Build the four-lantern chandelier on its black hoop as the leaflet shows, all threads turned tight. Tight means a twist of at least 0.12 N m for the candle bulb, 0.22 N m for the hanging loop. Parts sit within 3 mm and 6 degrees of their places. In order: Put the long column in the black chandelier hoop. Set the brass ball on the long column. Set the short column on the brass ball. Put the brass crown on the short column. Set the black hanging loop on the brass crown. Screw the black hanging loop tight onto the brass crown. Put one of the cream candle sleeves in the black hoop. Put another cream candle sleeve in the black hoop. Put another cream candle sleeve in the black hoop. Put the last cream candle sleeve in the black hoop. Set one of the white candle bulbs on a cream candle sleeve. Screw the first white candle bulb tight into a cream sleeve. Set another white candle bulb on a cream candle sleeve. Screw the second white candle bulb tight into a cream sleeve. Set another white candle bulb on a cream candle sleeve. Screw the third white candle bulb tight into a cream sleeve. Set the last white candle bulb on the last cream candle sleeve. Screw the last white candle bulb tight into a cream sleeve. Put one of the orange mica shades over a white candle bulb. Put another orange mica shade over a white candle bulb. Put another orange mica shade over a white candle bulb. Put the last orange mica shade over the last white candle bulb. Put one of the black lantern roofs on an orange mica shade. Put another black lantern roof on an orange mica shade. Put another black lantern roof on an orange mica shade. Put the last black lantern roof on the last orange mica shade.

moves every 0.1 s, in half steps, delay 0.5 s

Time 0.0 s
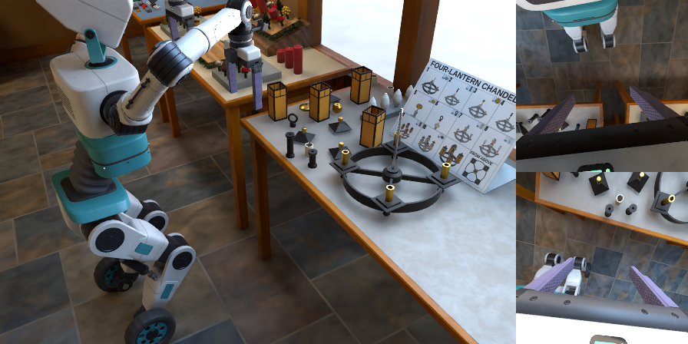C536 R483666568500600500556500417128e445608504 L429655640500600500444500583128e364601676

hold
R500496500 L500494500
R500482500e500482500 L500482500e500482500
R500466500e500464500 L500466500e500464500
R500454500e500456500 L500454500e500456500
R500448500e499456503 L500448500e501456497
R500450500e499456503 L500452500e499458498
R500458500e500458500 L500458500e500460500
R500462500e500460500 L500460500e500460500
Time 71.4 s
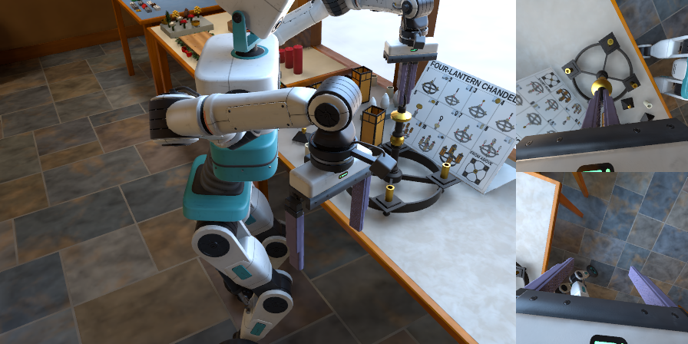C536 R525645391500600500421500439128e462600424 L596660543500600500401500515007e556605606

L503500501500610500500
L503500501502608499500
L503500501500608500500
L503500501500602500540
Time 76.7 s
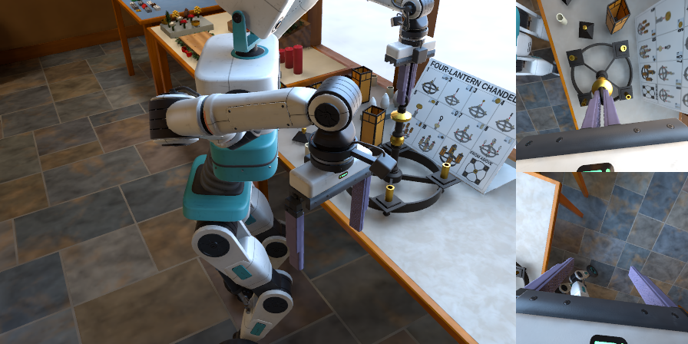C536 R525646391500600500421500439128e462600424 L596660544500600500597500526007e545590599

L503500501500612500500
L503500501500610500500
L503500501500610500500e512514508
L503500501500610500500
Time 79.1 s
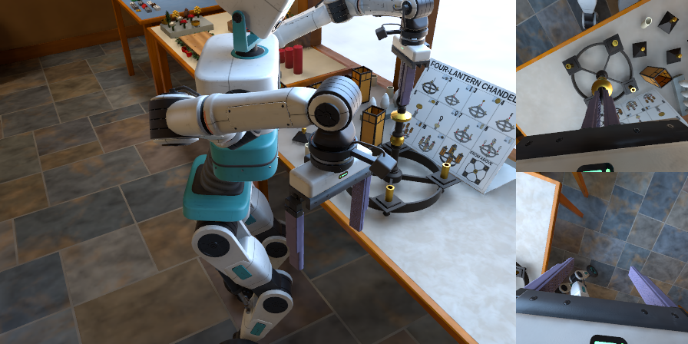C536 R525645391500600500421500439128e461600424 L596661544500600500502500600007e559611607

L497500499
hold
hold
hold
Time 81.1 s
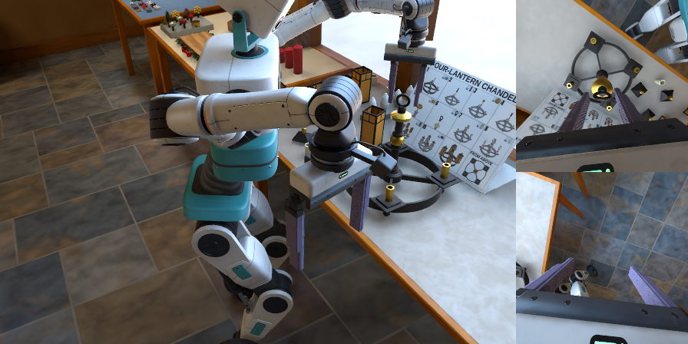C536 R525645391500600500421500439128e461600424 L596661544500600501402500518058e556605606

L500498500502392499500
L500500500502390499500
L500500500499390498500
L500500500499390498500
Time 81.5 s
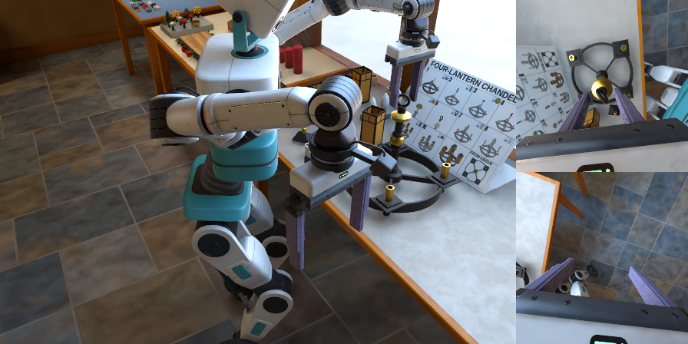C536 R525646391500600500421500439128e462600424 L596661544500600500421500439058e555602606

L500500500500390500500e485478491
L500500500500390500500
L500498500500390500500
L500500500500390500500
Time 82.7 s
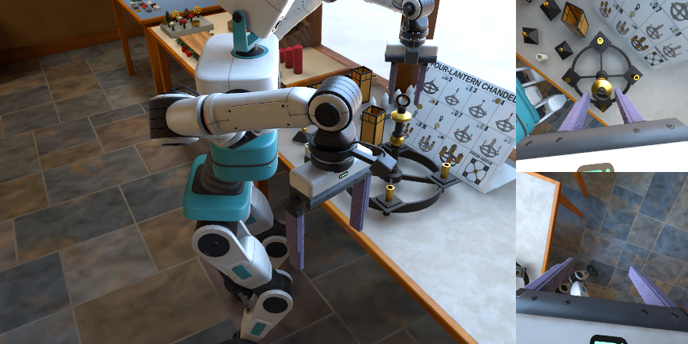C536 R525645391500600500421500439128e461600424 L596661544500600500600500501058e547591600

hold
hold
hold
hold
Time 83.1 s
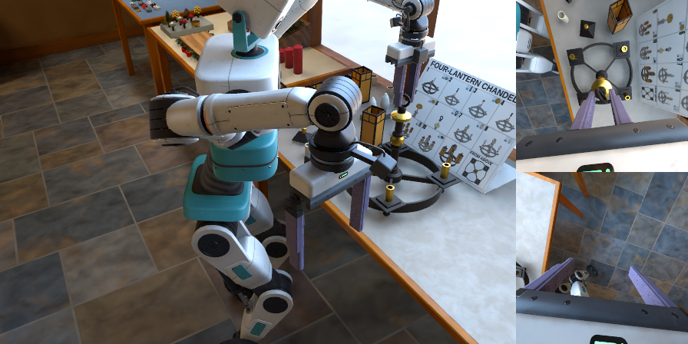C536 R525645391500600500421500439128e462600424 L596661544500600500587500549018e544588597

L501500502500546500500
L501500502500592500500
L501500502500608500500
L503500501500610500500
L503500501500610500500
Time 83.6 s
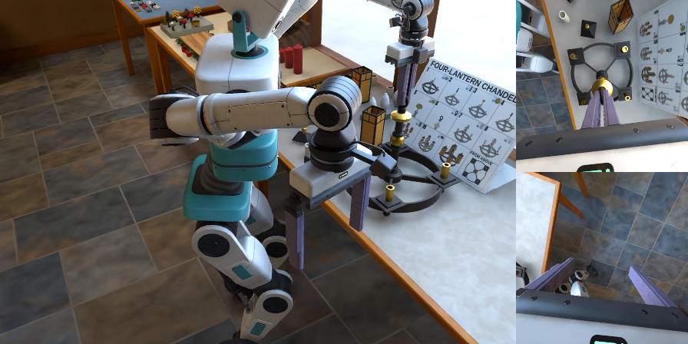C536 R525645391500600500421500439128e461600424 L596661543500600500588500548007e544588597

L503500501500610500500
L503500501500610500500
L503500501500610500500e510514508
L503500501500610500500
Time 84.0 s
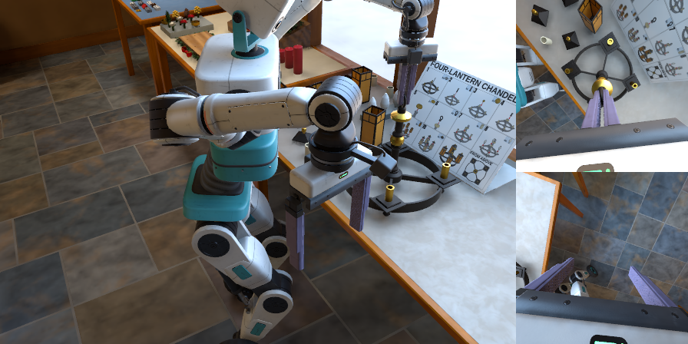C536 R525645391500600500421500439128e462600424 L596661543500600500599500485007e547592601

L503500501500610500500
L503500501500610500500
L503500501500610500500
L503500501500608500500
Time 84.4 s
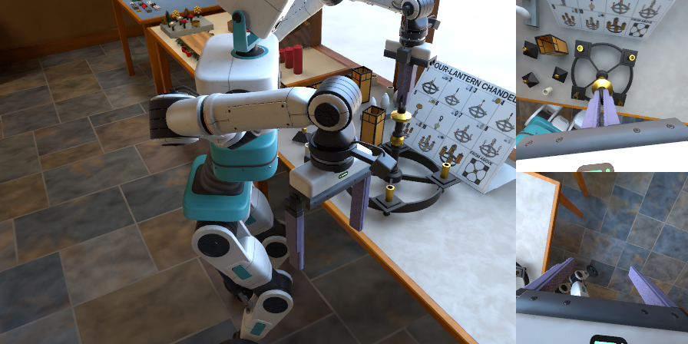C536 R525645391500600500421500439128e461600424 L596661544500600500556500417007e550596603

L503500501500608500500
L503500501500610500500e509512500
L503500501501610502500
L503500501501610502500
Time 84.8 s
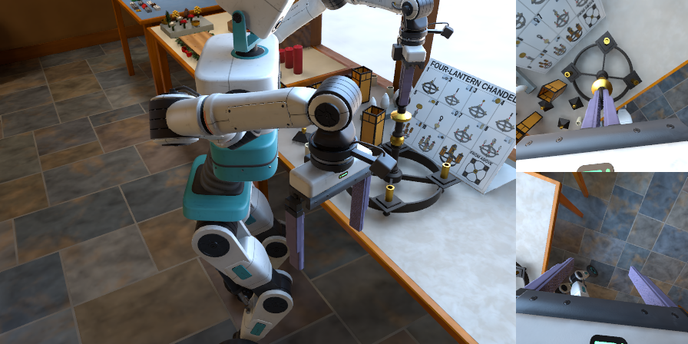C536 R525645391500600500421500439128e462600424 L596661544500600500476500403007e553600605

L503500501500610500500
L503500501500610500500
L503500501500610500500
L502500499500610500500
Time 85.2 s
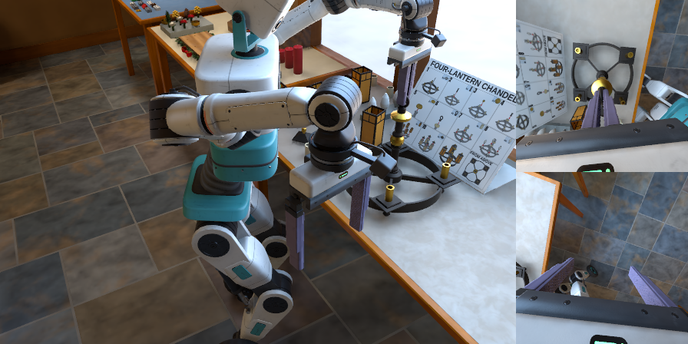C536 R525645391500600500421500439128e462600424 L596661544500600500412500452007e555603606

L502500499500610500500
L503500501500610500500e504506498
L503500501500610500500
L503500501500610500500
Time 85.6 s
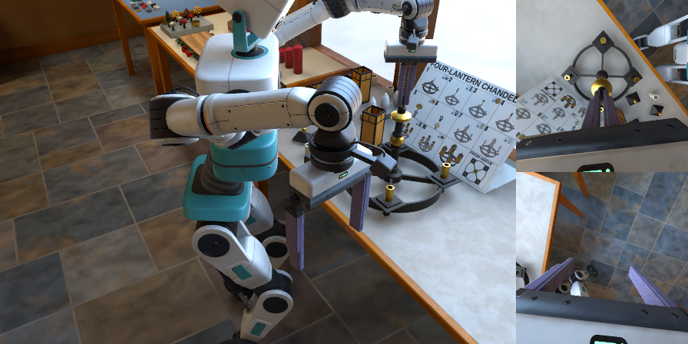C536 R525645391500600500421500439128e462600424 L596661544500600500406500533007e557607607

L503500501500610500500
L503500501500610500500
L503500501500602500540
L503500501500562500540
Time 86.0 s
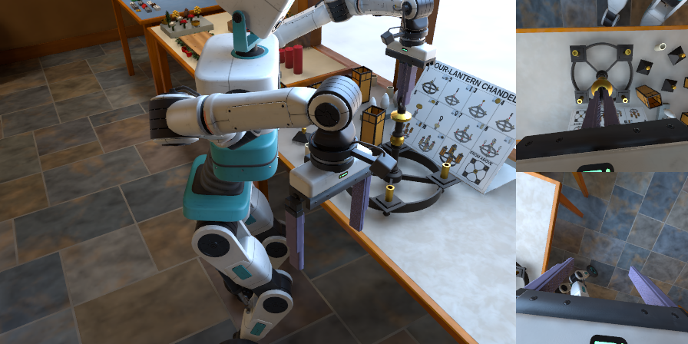C536 R525645391500600500421500439128e461600424 L596661544500600500461500592007e558610607

L503500501500522500540
L503500501500504500540
L500500500500500500538
L497500499
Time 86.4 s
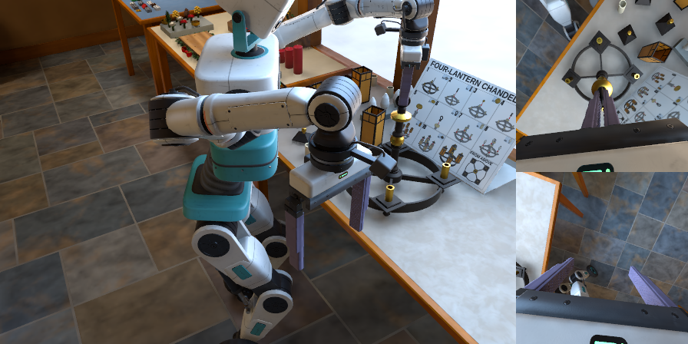C536 R525646391500600500421500439128e461600424 L596661544500600500541500591007e560613607

L497500499500492500500
L500500500500456500500
L500500500500418500500
L500500500500400500500e493482499
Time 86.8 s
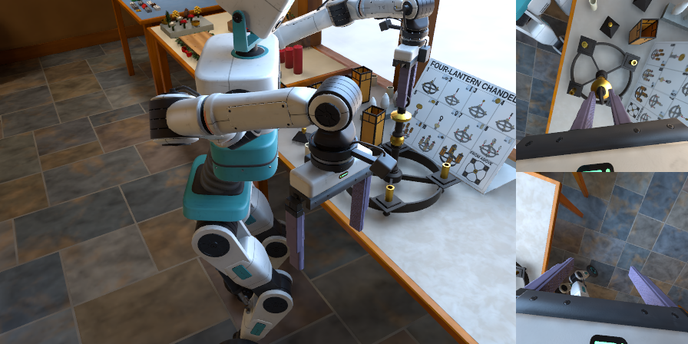C536 R525645391500600500421500439128e462600424 L596661544500600500558500582052e560613607

L500500500500396500500
L500500500500396500500
L499500498500396500500
L500500500500396500500
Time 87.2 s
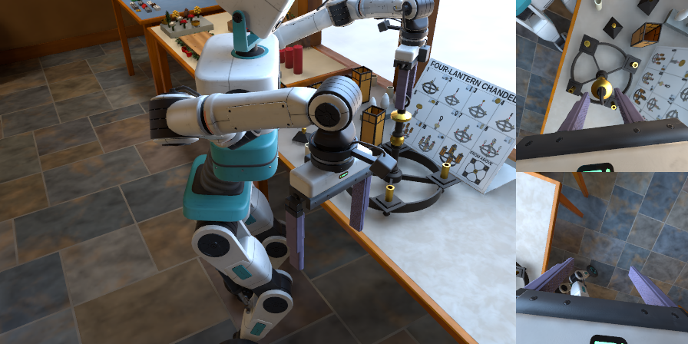C536 R525645391500600500421500439128e462600424 L596661544500600500538500593058e560612607

L500500500500396500500
L500500500499396498500
L500500500499398498500
L500500500500398500500
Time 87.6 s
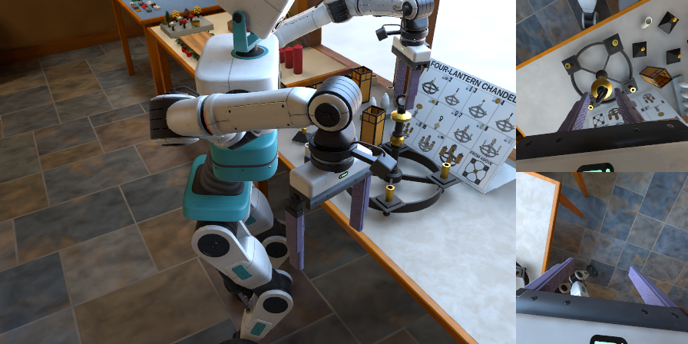C536 R525645391500600500421500439128e462600424 L596661544500600500461500592058e558609606

L500500500498396501500e491482500
L500500500500396500500
L500498500500396500460
L499500498499396498460
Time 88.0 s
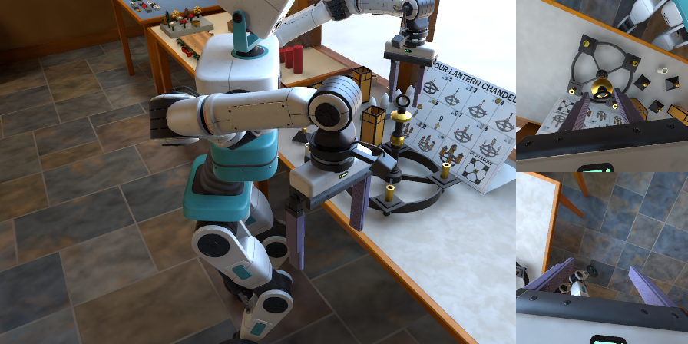C536 R525645391500600500421500439128e462600424 L596661544500600500407500538058e557607606

L500500500499404498460
L501500502500440500460
L500500500500480500468
L500500500500498500500
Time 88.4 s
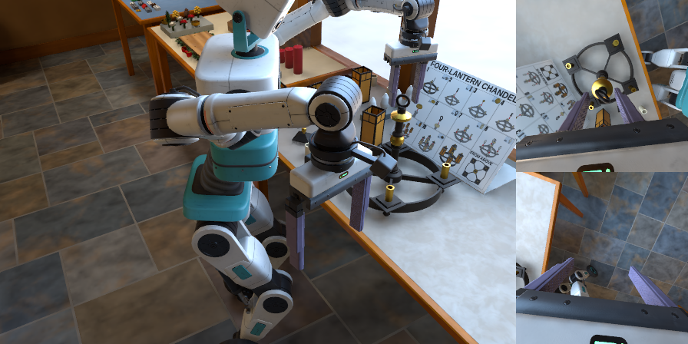C536 R525645391500600500421500439128e462600424 L596661544500600501408500461058e555603606

hold
hold
L501500502
hold
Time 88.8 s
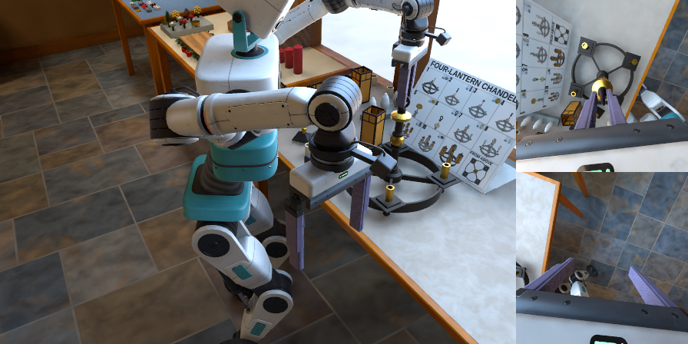C536 R525645391500600500421500439128e462600424 L596661544500600500443500418018e554602605

hold
L501500502500546500500
L501500502500590500500
L501500502500606500500e505510502
L501500502500608500500
L501500502500610500500
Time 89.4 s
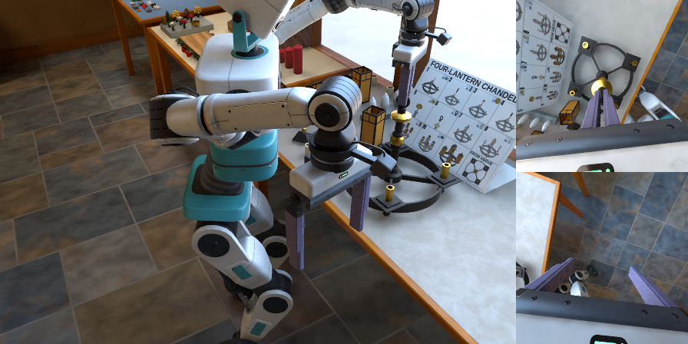C536 R525646391500600500421500439128e462600424 L596661543500600500443500418007e554602606

L501500502500608500500
L502500504500608500500
L503500503500608500500
L503500503500608500500
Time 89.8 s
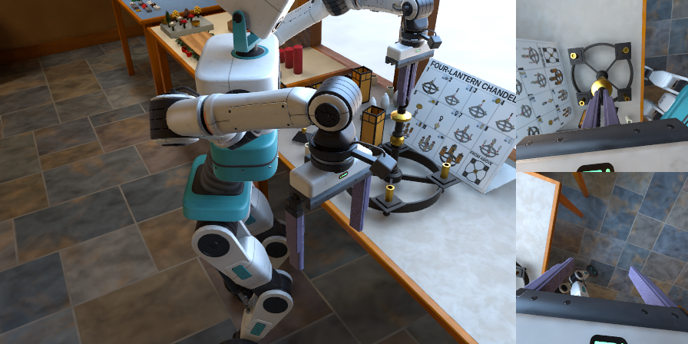C536 R525646391500600500421500439128e462600424 L596661543500600500405500468007e556604606

L503500503500602500500
L503500503500564500500
hold
L503500503502506499500
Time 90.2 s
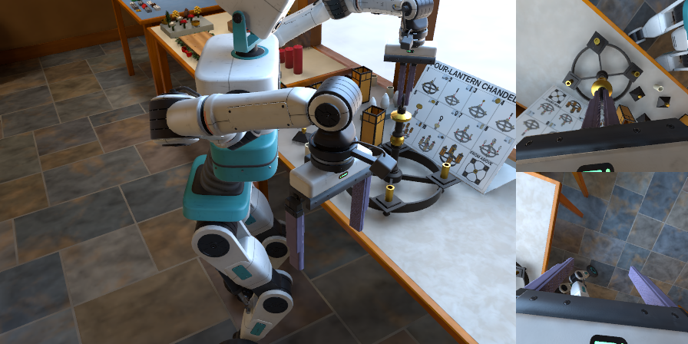C536 R525646391500600500421500439128e462600424 L596661543500600500412500548007e558608607

hold
L503500501502504499540
L503500503500504500540
L503500503500502500540
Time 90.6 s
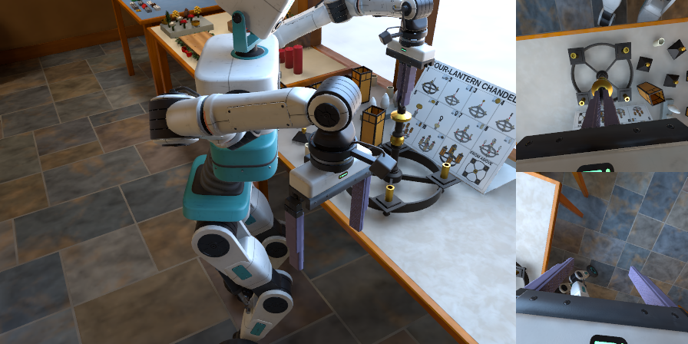C536 R525646391500600500421500439128e462600424 L596661543500600500452500588007e559610607

L503500503502502499540
L499500498502502499532
L498500496500502500500
L499496498
L500478500e493484494
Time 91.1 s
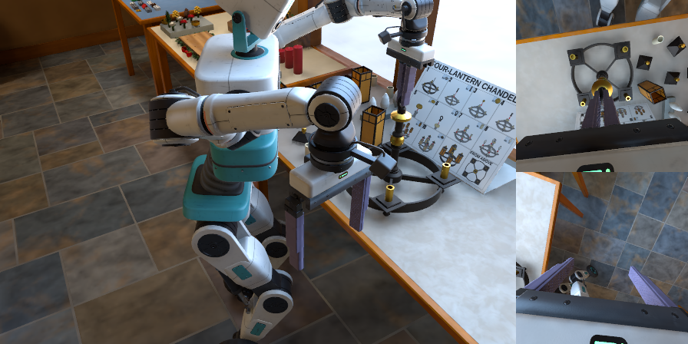C536 R525646391500600500421500439128e462600424 L596661544500600500453500588026e559610607

L498460501
L488450503498502505500
L476450506496504511500
L456462515493504514500
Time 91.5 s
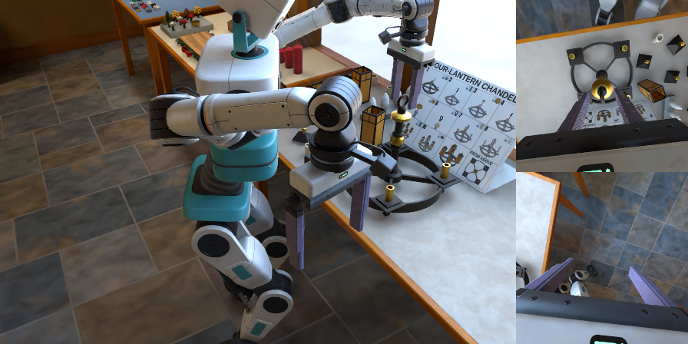C536 R525646391500600500421500439128e462600424 L596661544500600500454500589058e559610607

L436480529490506518494e491484557
L425506538491506519500e491492577
L421530545493504519500e495512586
L420558552494504516500
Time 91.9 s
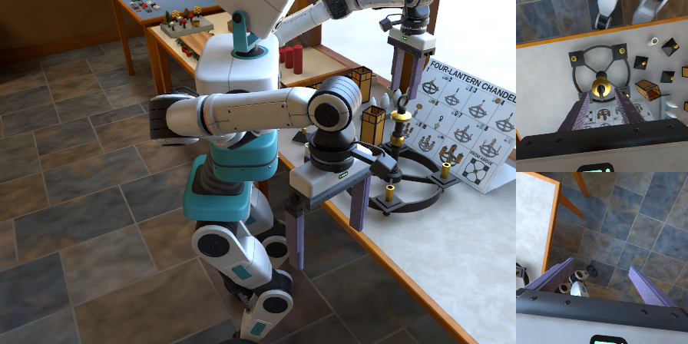C536 R525646391500600500421500439128e462600424 L593651544496600498455500589058e556606605

L421578558493502514500
L424592561495500513500
L429598561497498512500
L434602558497498512500e476554583
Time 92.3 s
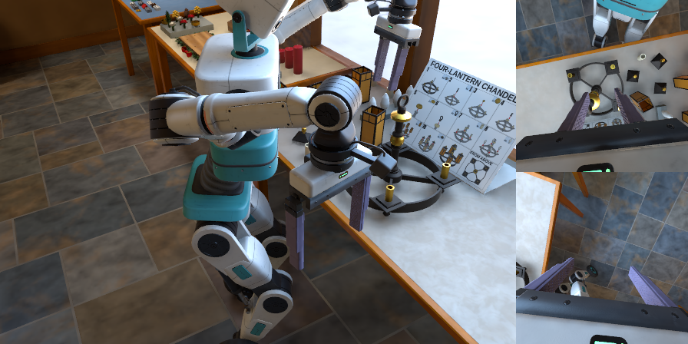C536 R525645391500600500421500439128e461600424 L578651552484598493458500591058e555605621

L438604557496498511500e469552578
L440604556495498509500
L441604558497496508500
L442604557498496510500
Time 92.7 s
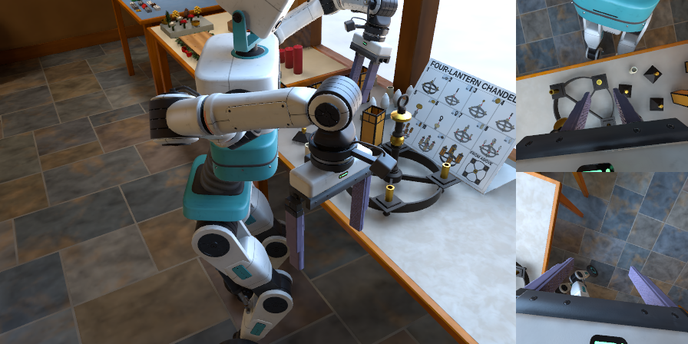C536 R525645391500600500421500439128e462600424 L562670565476596489459500591052e552616642

L443602554498498510500
L450594549495498509500e454544545
L457580541497500508500
L469554529498500505500
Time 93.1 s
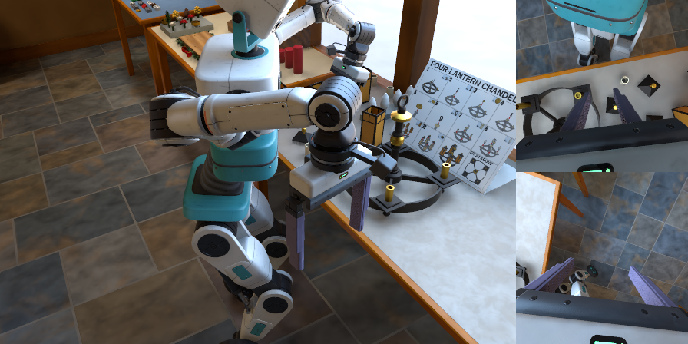C536 R525645391500600500421500439128e462600424 L549693577470594485457500590052e545628658

L481532517499500503500
L491514509
hold
hold
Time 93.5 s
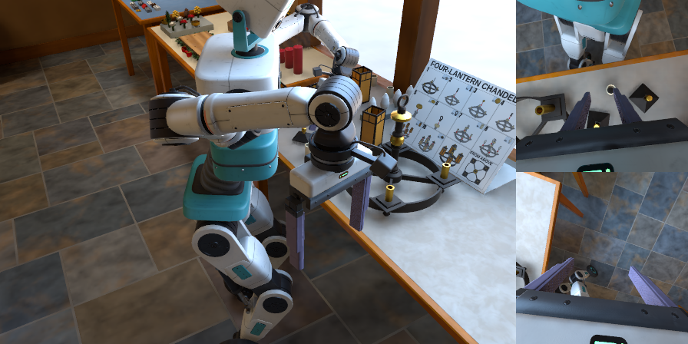C536 R525645391500600500421500439128e461600424 L538714588464591482455500590052e535639669

hold
hold
L503498501
hold
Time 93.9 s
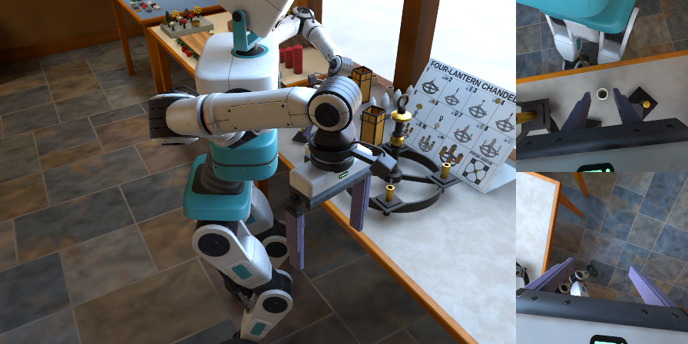C536 R525646391500600500421500439128e461600424 L535718590463591482456500590052e533641671

L503500501
hold
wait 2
L495516498498500501500
L492530497
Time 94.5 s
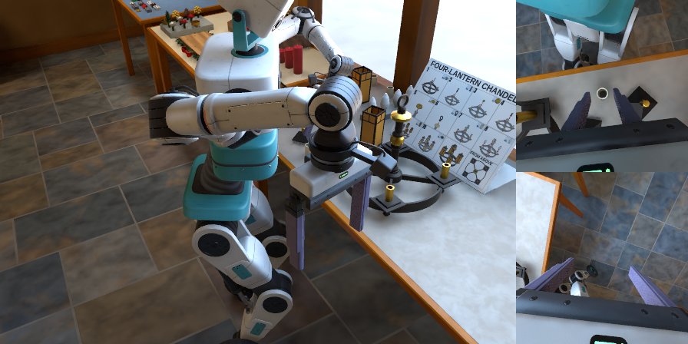C536 R525646391500600500421500439128e461600424 L536718590463591482455500590052e533641671

L492538497
L492542497
L492538497
L496528495500500500460
L497516499500500500460
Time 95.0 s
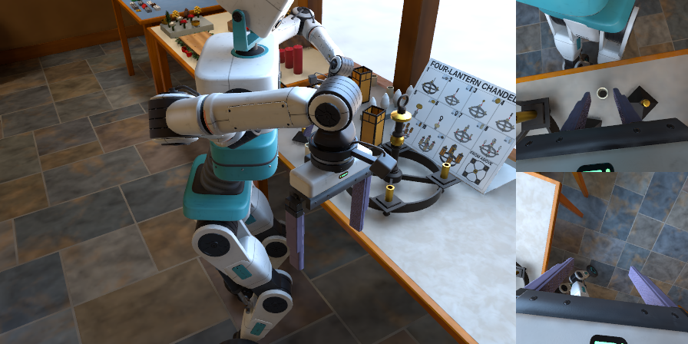C536 R525646391500600500421500439128e461600424 L535720590462591481455500590052e533642671

L500506500500500500460
L500502500
L500500500500500500460
L500500500500500500472
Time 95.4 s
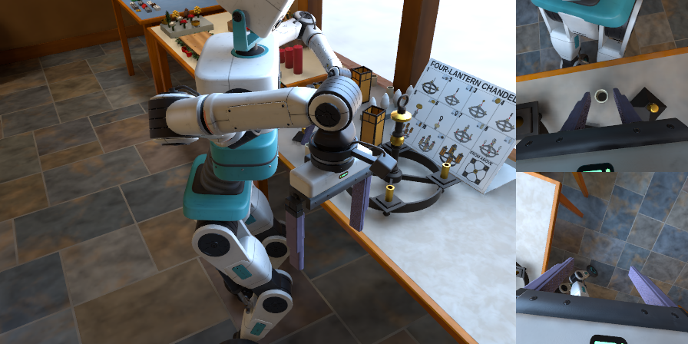C536 R525645391500600500421500439128e461600424 L533728589462590481456500590052e534646669

hold
hold
L501484497500494500500
L500468491500486500500
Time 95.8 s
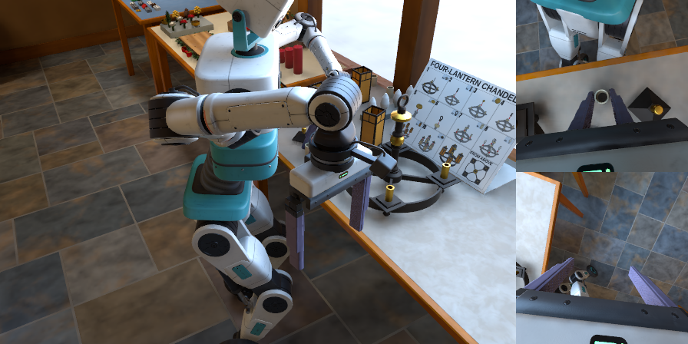C536 R525645391500600500421500439128e461600424 L533730589462590481456500590028e534646669

L502458466500470500500e499480503
L503450435500454500500
L508442406500442500500
L515440388500434500500
L522444380498430501500e560470444
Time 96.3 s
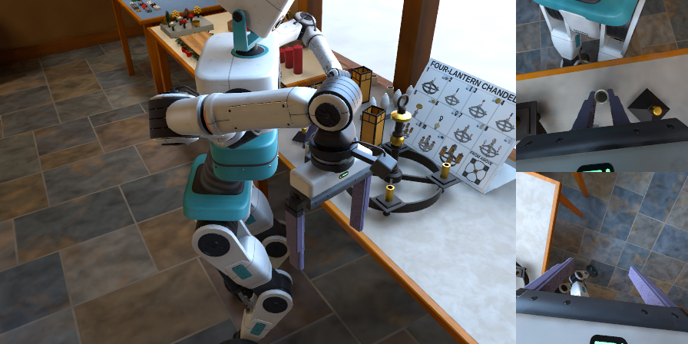C536 R525645391500600500421500439128e461600424 L533726588463591479451500587028e533645670

L533450380498430501500e566464428
L545458385498432501500e565466416
L557466393497430499500e557470413
L572474402497430499500e548470412
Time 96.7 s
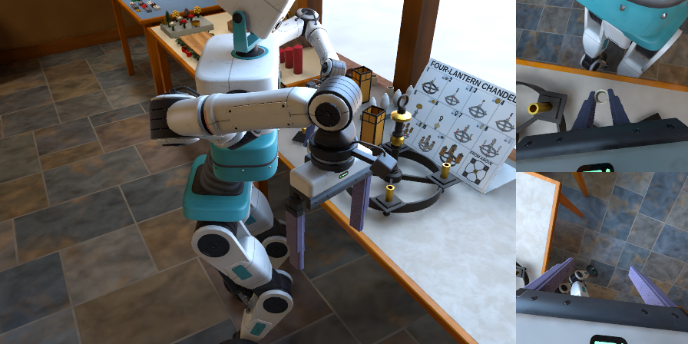C536 R525645391500600500421500439128e462600424 L535714570475591467420500560028e540640665

L581482408497430499500
L591488415497430499500
L597490423499430498500
L595492433499434498500
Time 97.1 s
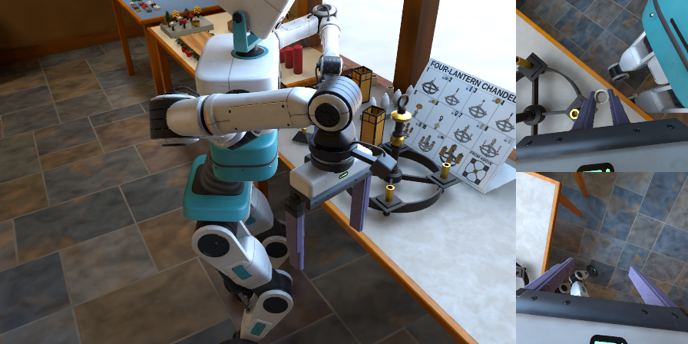C536 R525645391500600500421500439128e462600424 L544705545494591459401499512028e554632647

L585492441499442498500
L564494458499456498500
L541496475501472497500
L522498490501486497500
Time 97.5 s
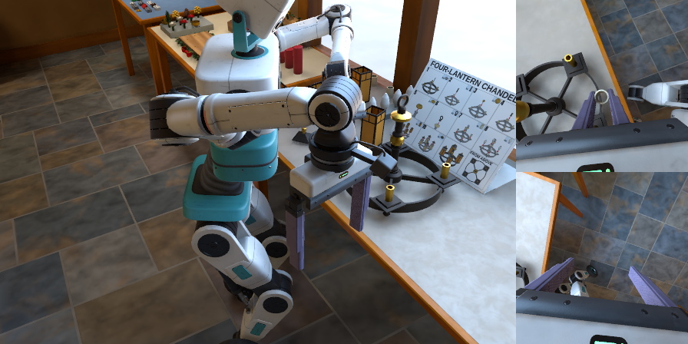C536 R525645391500600500421500439128e462600424 L563702526515591461408499462028e562628626

L508500499499496498500
hold
hold
hold
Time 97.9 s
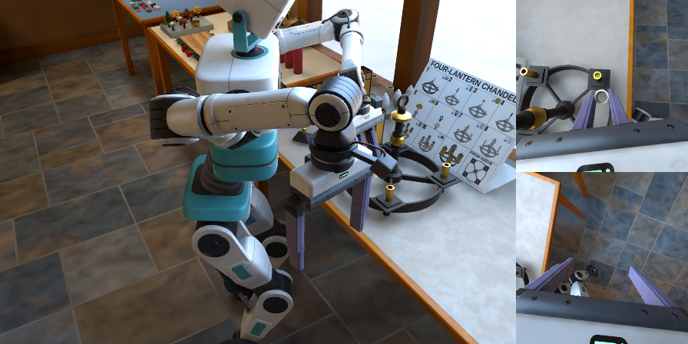C536 R525646391500600500421500439128e462600424 L576701516527591469425499434028e564628612

hold
L512500488
L523500474
L532502464
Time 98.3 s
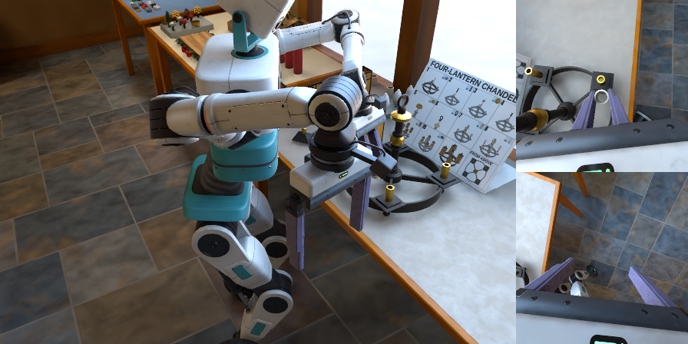C536 R525645391500600500421500439128e462600424 L577701516529591469426500432028e564628611

L536504459
L528508470
L515512484
L506512495
L501508497
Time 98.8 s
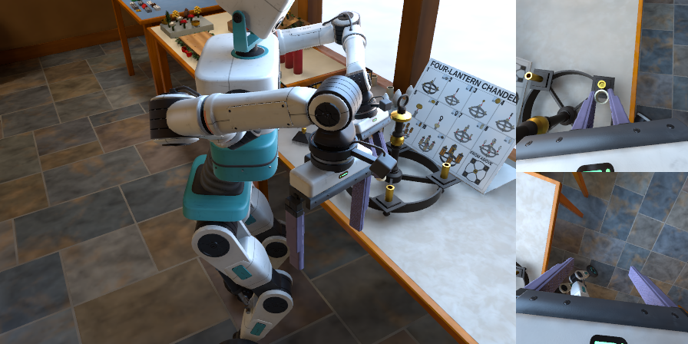C536 R525646391500600500421500439128e462600424 L582701511528591469426500432028e564629607

L500510500
L498512501e500500500
L500508500e499496498
L500502500
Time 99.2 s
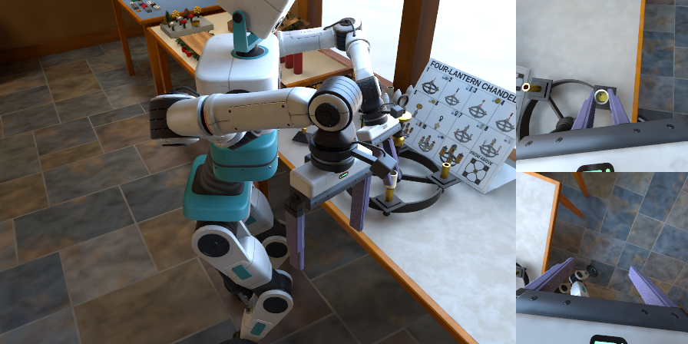C536 R525645391500600500421500439128e462600424 L586703507528591469426500432028e564631602

hold
hold
L500520500
L500540500
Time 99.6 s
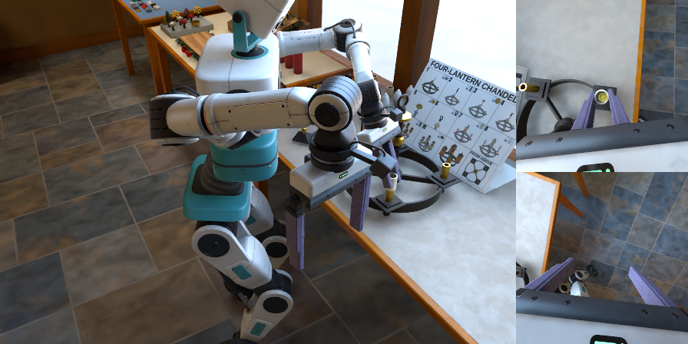C536 R525645391500600500421500439128e462600424 L586705507529591469426500432028e564631602

L500548500
L500540500500500500522
L500524500
L500510500
hold
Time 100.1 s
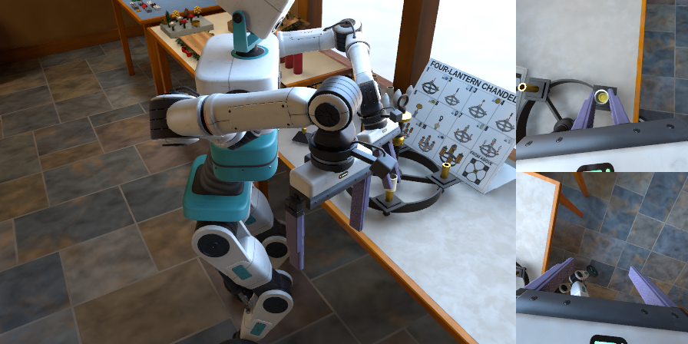C536 R525645391500600500421500439128e462600424 L586708507528591469426500432028e564633601

hold
hold
hold
hold
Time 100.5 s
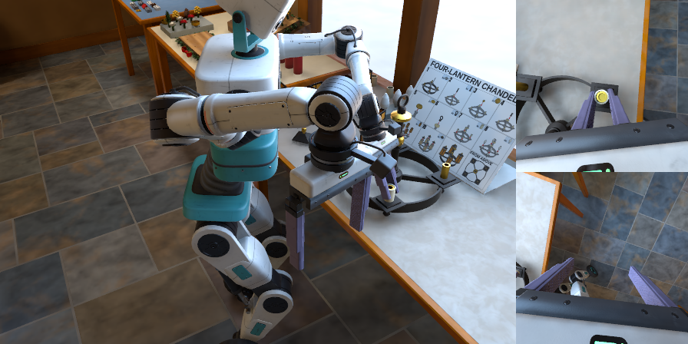C536 R525645391500600500421500439128e462600424 L586715507528591469426500432036e565637601

L495480504
L492460510
L489442518500496500500
L486434526499494498500
L482428539499492498500
L478428554500488500500
